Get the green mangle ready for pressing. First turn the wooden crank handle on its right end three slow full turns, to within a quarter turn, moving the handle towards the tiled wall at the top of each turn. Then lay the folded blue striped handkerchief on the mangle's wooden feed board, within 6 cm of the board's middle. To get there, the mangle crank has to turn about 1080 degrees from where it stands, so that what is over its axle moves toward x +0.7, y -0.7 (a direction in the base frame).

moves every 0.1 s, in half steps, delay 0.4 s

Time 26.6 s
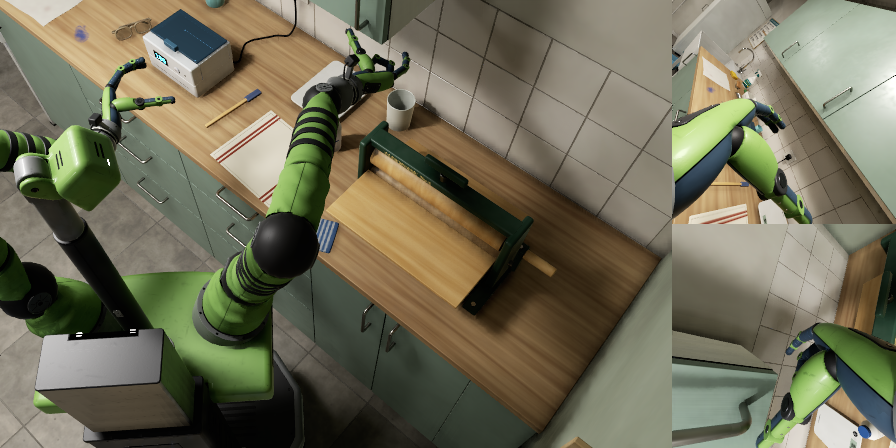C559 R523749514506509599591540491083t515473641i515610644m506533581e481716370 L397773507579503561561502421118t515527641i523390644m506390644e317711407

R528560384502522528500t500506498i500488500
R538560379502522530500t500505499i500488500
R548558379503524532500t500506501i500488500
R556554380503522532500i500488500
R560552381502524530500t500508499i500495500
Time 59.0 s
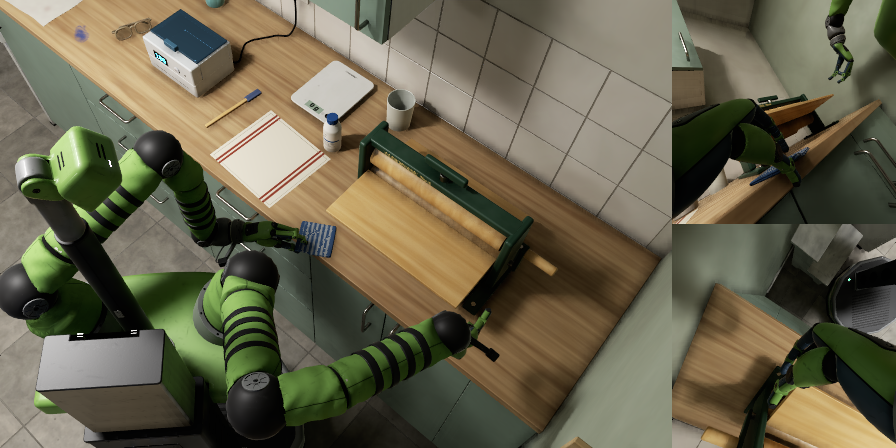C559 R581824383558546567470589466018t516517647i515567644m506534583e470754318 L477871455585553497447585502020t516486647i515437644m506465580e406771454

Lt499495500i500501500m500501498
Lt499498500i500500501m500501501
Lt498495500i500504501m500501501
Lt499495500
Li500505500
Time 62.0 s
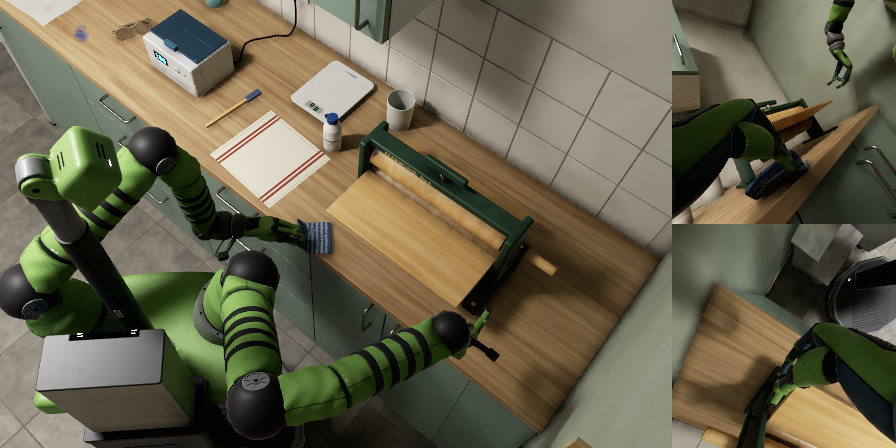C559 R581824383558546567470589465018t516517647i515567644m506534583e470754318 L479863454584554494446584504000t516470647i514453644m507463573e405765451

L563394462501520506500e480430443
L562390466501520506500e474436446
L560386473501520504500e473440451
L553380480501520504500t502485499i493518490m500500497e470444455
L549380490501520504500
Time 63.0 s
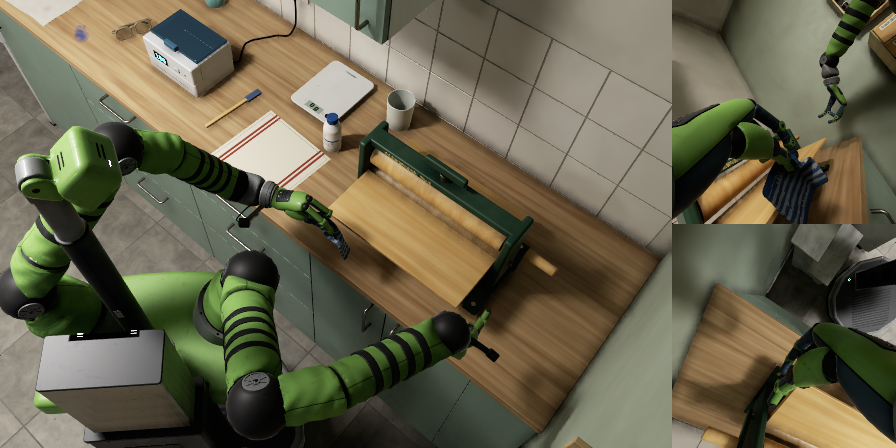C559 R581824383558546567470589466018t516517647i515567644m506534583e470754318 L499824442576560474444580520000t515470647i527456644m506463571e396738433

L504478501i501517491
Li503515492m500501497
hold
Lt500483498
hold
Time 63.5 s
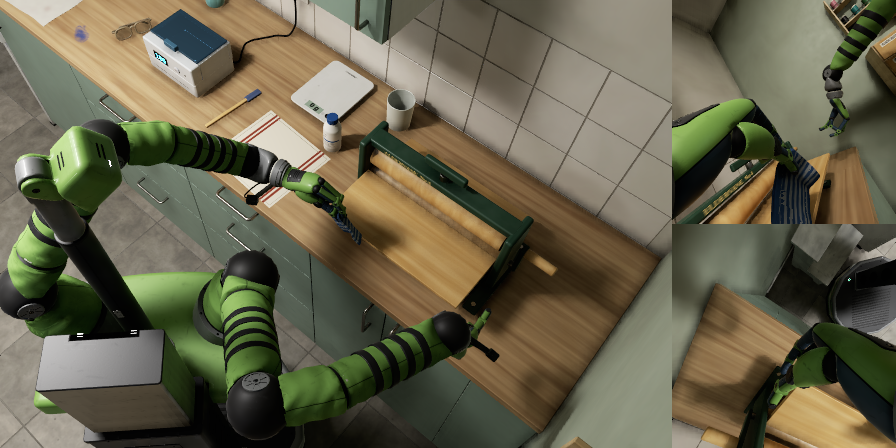C559 R581824383558546567470589466018t516517647i515567644m506534583e470754318 L504809442572562469443579525000t520471647i515454644m507463569e392733430

L500500502t499484499i503516492
L517500503e518510496
L538500506e530522498
L568502510e545536501
L591502515t498485499i503517492e557552506
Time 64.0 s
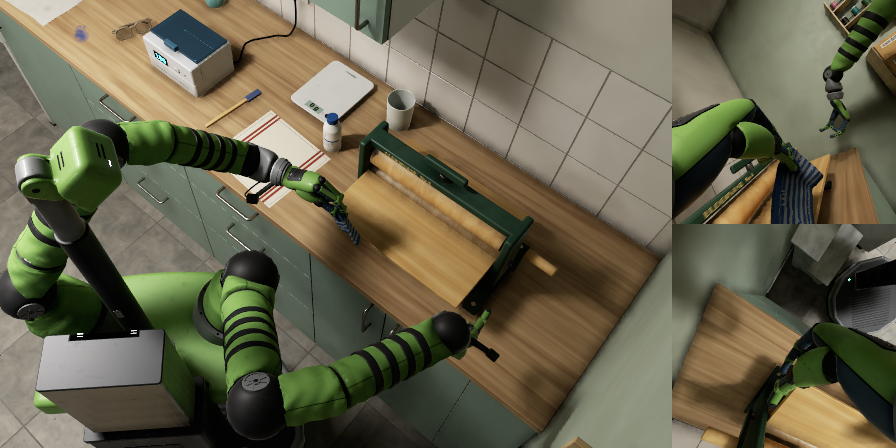C559 R581824383558546567470589466018t516517647i515567644m506534583e470754318 L504809442572562469444579525000t520470646i514453644m507463567e392733430

L609502520e565564509
L617502520e570572510
L619502520e572580509
L620502517e572586509
L620502517e571596507
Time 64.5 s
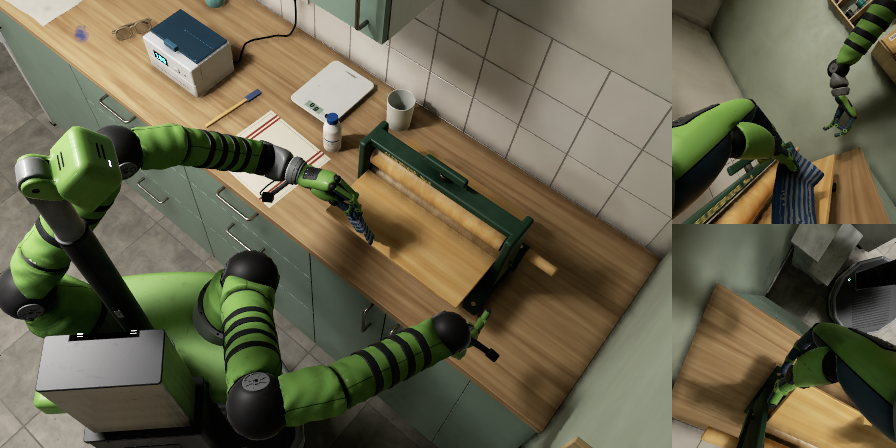C559 R581824383558546567470589466018t516517647i515567644m506534583e470754318 L515809443572562468444579525000t519470647i514453644m507463567e397737430

L620502517
L619504520
L612504519t498485499i504518491m500500499
L587510514
L555516507
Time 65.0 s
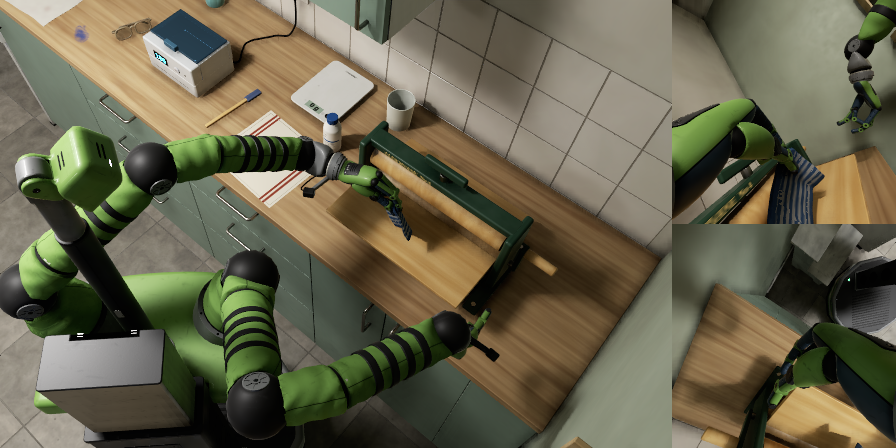C559 R581824383558546567470589465018t516517647i515567644m506534583e470754318 L540810447572562468443578525000t518470647i514453644m507463567e413756432

L508526498
L470532492
L442540488
L432544486
L432550486t502485499
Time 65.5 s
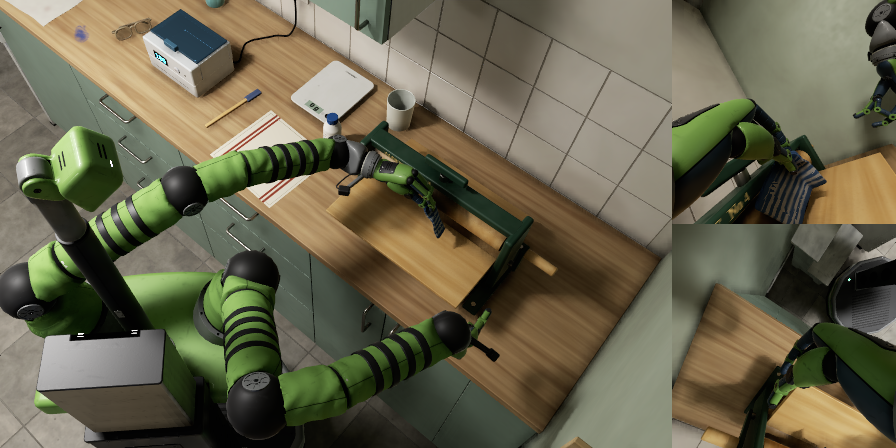C559 R581824383558546567470589465018t516517647i515567644m506534583e470754318 L556812449572562468443578525000t517470647i520453645m507463567e422774433

L434554486
L442552488
L451550490
L461548492
L466548493e502504502
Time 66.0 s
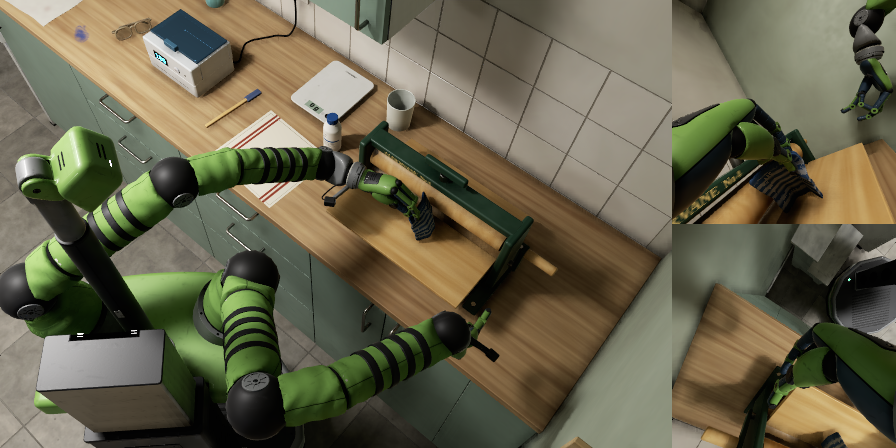C559 R581824383558546567470589466018t516517647i515567644m506534583e470754318 L546820447573561469444579524000t517470647i520453645m507463567e418767434

L470544494t503485499i498519490
L474540495
L481528496
hold
Lt503484499i494519489
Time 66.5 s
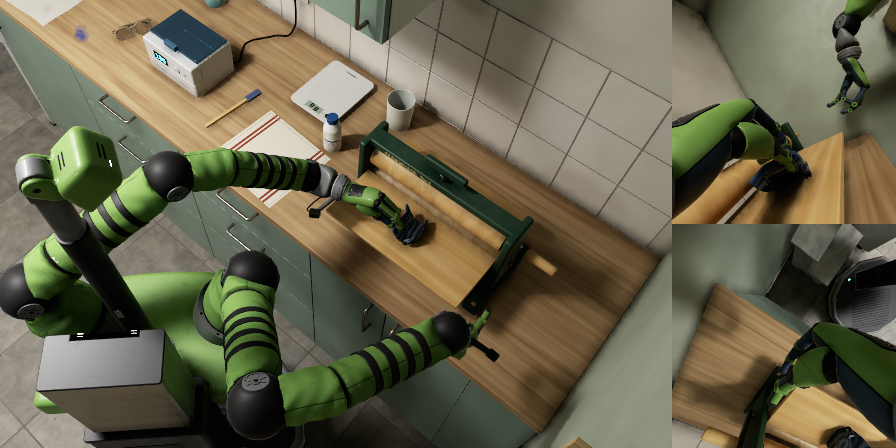C559 R581824383558546567470589466018t516517647i515567644m506534583e470754318 L538831445573561469444579525000t517470647i521453645m507463567e416764435

L498500500
hold
Lt504484499i503515493
Lt502487499i503512494
Lt500495500i501505498
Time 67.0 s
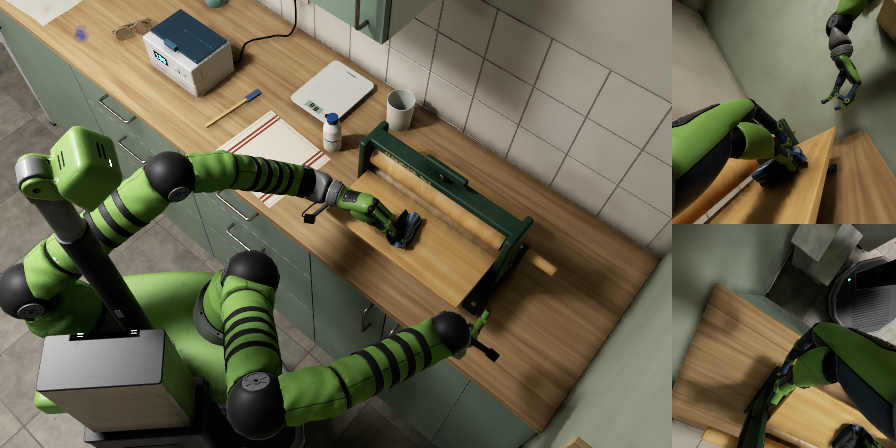C559 R581824383558546567470589466018t516517647i515567644m506534583e470754318 L535835445572561469444579525000t519470647i515454644m507463567e416764435

L498496500t499501500i499500500
L498494500t499502500i499500499
L496492501t499501500i500501499
L484492501t499501500i500500499
L470492502t499502500i500499499
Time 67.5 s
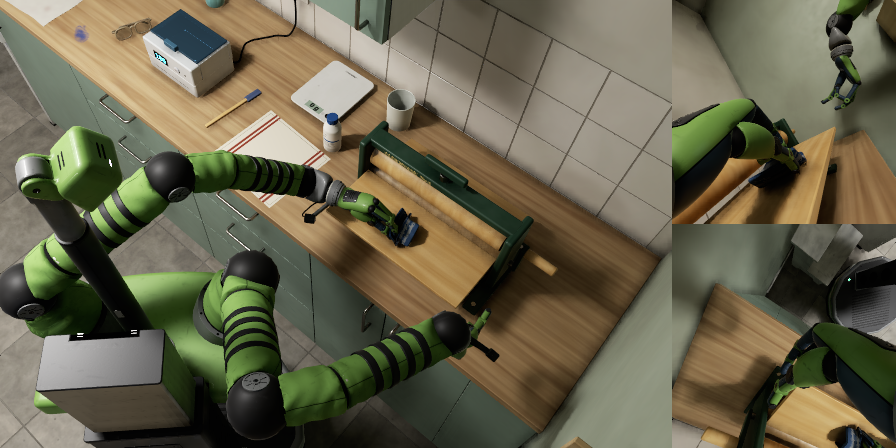C559 R581824383558546567470589466018t516517647i515567644m506534583e470754318 L536835445572561469444579525000t520470647i515452644m507463567e416764435

L458492503t498509500i500490499m500502503
L451492502t496506500i500492500m500503505
L442484498t496509499i500489500m500501504
L432474490i500495500m500501509
L417460483t498510499i501492500e454430487
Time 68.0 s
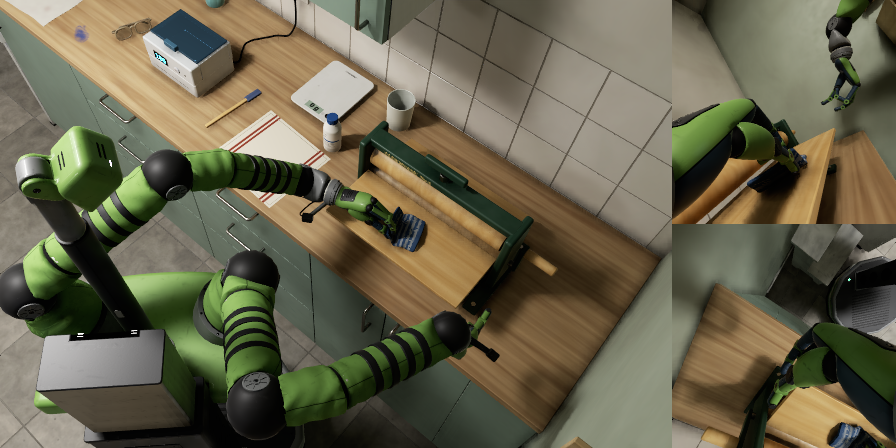C559 R581824383558546567470589466018t516517647i515567644m506534583e470754318 L533834445572561469444579525001t520473647i515451644m507463567e415763435

L405450475t498506500i500497501e445418481
L398446473t498510499i500492500m500501505e440416478
L400444472t498505500i500496500m500500503
L415454475t498509499i500492500m500500503
L433464482t498509499i500491500m500500503
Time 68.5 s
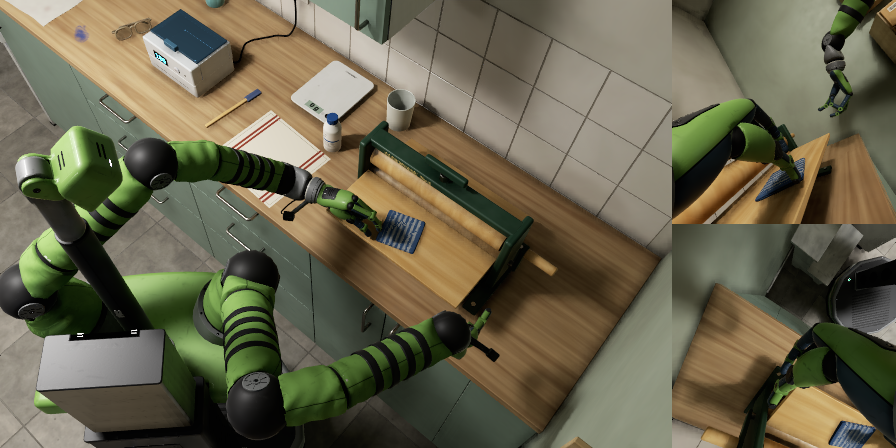C559 R581824383558546567470589466018t516517647i515567644m506534583e470754318 L521830444573561469444579525017t517484647i515437643m506467575e409754436

L457478489t499506499
Lt499502500m500499502
L489494498t499498500
hold
Lt499499500
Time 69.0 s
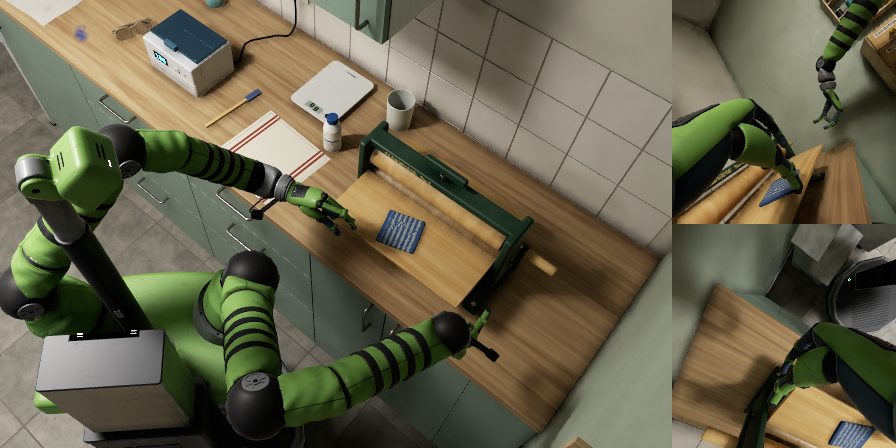C559 R581824383558546567470589466018t516517647i515567644m506534583e470754318 L505821439573561469444579525034t516496646i515426644m506467579e398739432

hold
hold
hold
hold
hold
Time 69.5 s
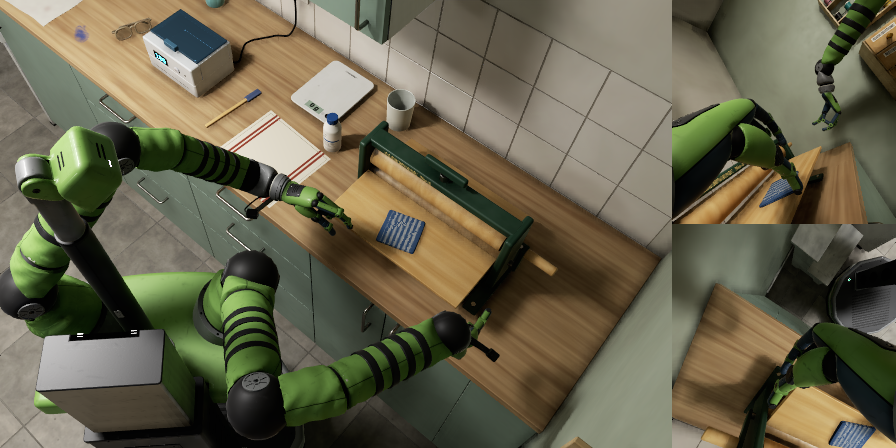C559 R581824383558546567470589466018t516517647i515567644m506534583e470754318 L503820439572561469444579525035t516495646i515423644m506466580e396737432

hold
hold
hold
hold
hold
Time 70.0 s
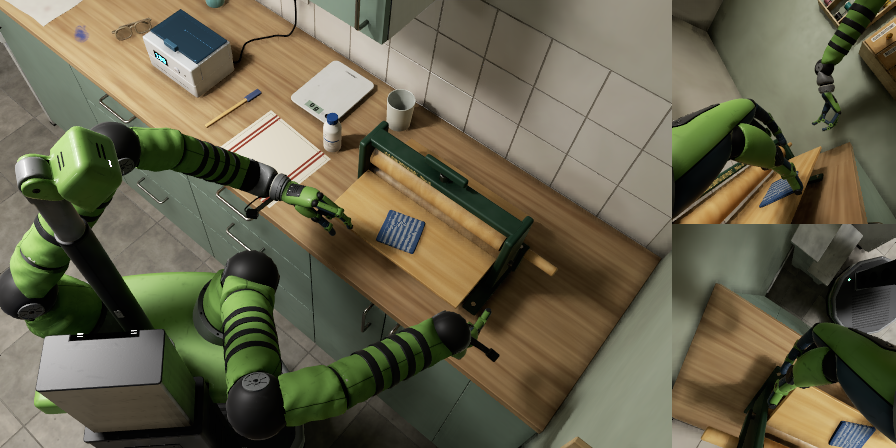C559 R581824383558546567470589466018t516517647i515567644m506534583e470754318 L503820439572562469444579525035t516495646i515423644m506466580e396737432

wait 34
Rm500500499
hold
hold
Rt500497498
hold
hold
hold
hold
hold
hold
hold
hold
hold
Rt499495499
hold
hold
hold
hold
Rt499497499
hold
hold
hold
hold
hold
hold
hold
hold
hold
hold
hold
hold
hold
hold
Rt498497500m501499498
hold
hold
Rt499499499m500500499
hold
hold
hold
hold
hold
hold
hold
Rt499497499
hold
hold
hold
hold
hold
hold
hold
hold
hold
hold
hold
Rm500500499
Rm500500499
Rm500500499
Rm500500499
Rm500500499
Rm501500500
Rm501500500
Rm500500499
Rm500500499
hold
hold
hold
hold
hold
hold
hold
hold
hold
hold
hold
hold
hold
hold
hold
hold
hold
hold
hold
hold
hold
hold
hold
hold
hold
hold
hold
hold
hold
Rm500499500
Rm500499500
Rm500500499
Rm500500499
done
